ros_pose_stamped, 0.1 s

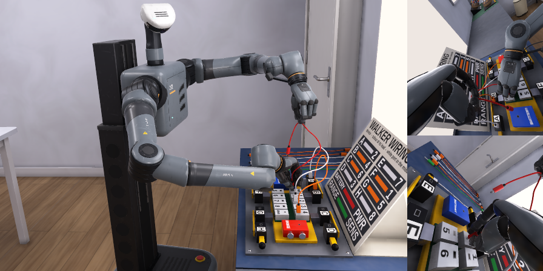R 566 -153 68, 35 23 -91, 23 92 32, 1, tips 13 36 123, 24 54 126, 6 53 125, -13 47 121. L 592 -72 260, 1 -1 -100, -52 85 -1, 0, tips 17 -39 108, 24 -50 109, 6 -45 63, -14 -42 56. Base. Camera 609 -1358 623, -26 92 -30, 97 26 -5
right_pose: {position: {x: 0.5661, y: -0.1534, z: 0.0684}, orientation: {x: 0.141, y: 0.966, z: 0.144, w: 0.160}}
right_gripper: {position: 0.0008}
right_thumb: {thumb_x: 0.0133, thumb_y: 0.0359, thumb_z: 0.1230}
right_index: {index_x: 0.0240, index_y: 0.0538, index_z: 0.1259}
right_middle: {middle_x: 0.0056, middle_y: 0.0526, middle_z: 0.1250}
right_ring: {ring_x: -0.0126, ring_y: 0.0472, ring_z: 0.1207}
left_pose: {position: {x: 0.5924, y: -0.0720, z: 0.2601}, orientation: {x: -0.272, y: 0.962, z: -0.004, w: 0.004}}
left_gripper: {position: 0.0000}
left_thumb: {thumb_x: 0.0174, thumb_y: -0.0387, thumb_z: 0.1081}
left_index: {index_x: 0.0242, index_y: -0.0501, index_z: 0.1094}
left_middle: {middle_x: 0.0056, middle_y: -0.0452, middle_z: 0.0632}
left_ring: {ring_x: -0.0135, ring_y: -0.0425, ring_z: 0.0562}
base: {forward: 0.0000, left: 0.0000, turn_left: 0.000}

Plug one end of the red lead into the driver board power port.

right_pose: {position: {x: 0.5652, y: -0.1538, z: 0.0672}, orientation: {x: 0.141, y: 0.966, z: 0.143, w: 0.159}}
right_gripper: {position: 0.0000}
right_thumb: {thumb_x: 0.0188, thumb_y: 0.0581, thumb_z: 0.1141}
right_index: {index_x: 0.0231, index_y: 0.0362, index_z: 0.1188}
right_middle: {middle_x: 0.0056, middle_y: 0.0443, middle_z: 0.1208}
right_ring: {ring_x: -0.0127, ring_y: 0.0471, ring_z: 0.1207}
left_pose: {position: {x: 0.5925, y: -0.0719, z: 0.2601}, orientation: {x: -0.272, y: 0.962, z: -0.004, w: 0.004}}
left_thumb: {thumb_x: 0.0190, thumb_y: -0.0499, thumb_z: 0.1013}
left_index: {index_x: 0.0233, index_y: -0.0393, index_z: 0.1018}
left_middle: {middle_x: 0.0056, middle_y: -0.0452, middle_z: 0.0631}
left_ring: {ring_x: -0.0134, ring_y: -0.0425, ring_z: 0.0561}
